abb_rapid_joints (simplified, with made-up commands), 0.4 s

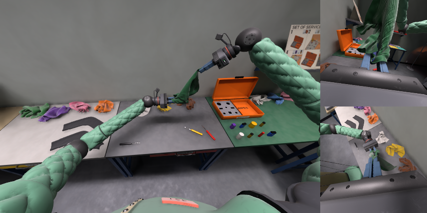R joints 52 64 -31 121 104 -76 -21, 673 -284 1318, 23 67 -71, 95 -32 0, 2. L joints 42 24 -58 99 130 -38 -77, 700 -181 1089, -9 -99 8, -100 9 1, 18. Torso joints 819. Base. Head -5 44. Camera 145 -12 1581, 71 -6 -70, -9 -100 0
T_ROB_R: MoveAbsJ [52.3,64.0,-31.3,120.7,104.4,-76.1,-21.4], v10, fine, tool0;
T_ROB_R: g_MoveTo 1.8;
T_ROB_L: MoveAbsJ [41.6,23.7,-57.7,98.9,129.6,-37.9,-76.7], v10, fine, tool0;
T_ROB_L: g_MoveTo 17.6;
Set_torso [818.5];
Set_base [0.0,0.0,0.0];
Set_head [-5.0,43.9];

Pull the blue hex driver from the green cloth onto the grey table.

T_ROB_R: MoveAbsJ [52.3,64.1,-31.3,120.7,104.4,-76.1,-21.4], v10, fine, tool0;
T_ROB_R: g_MoveTo 3.7;
T_ROB_L: MoveAbsJ [41.1,23.2,-57.2,98.5,130.0,-38.5,-77.4], v10, fine, tool0;
T_ROB_L: g_MoveTo 39.6;
